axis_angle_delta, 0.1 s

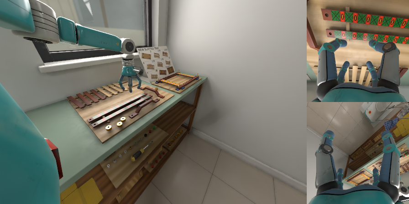R 443 -61 395, 0 0 -100, 0 100 0, 126, tips 0 -73 123, 72 0 123, 0 72 123, -72 0 123. L 468 530 86, 0 1 -100, -63 -77 0, 71, tips 0 42 123, 42 0 123, 0 -42 123, -42 0 123. Base. Head 42 32. Camera 141 60 331, 63 57 -53, 67 -74 0

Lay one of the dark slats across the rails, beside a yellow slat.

right position: 0.1 0.0 0.0
left position: 0.1 0.0 0.0; rotation: 0.01 1.00 0.02 0.1; gripper: 7.1; thumb: 0.0 0.0 0.0; index: 0.1 0.0 0.0; middle: 0.0 -0.1 0.0; ring: 0.0 0.0 0.0
base: -3.4 0.0 0.0
head: -0.1 0.0
